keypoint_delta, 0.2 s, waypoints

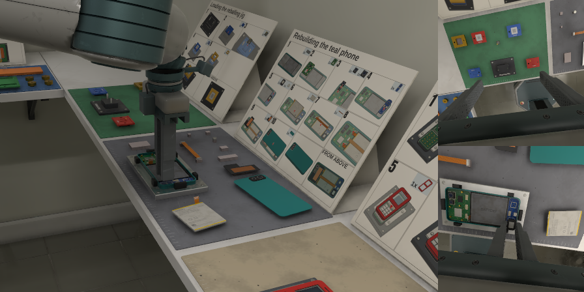R -86 447 960, 0 100 0, 42 0 -91, 19. L -250 241 1429, 0 100 0, 39 0 -92, 128. Base. Camera 1314, 2 38 93, 100 -4 0

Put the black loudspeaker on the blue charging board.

R500503500504500491496500509 L500500500 B500500500
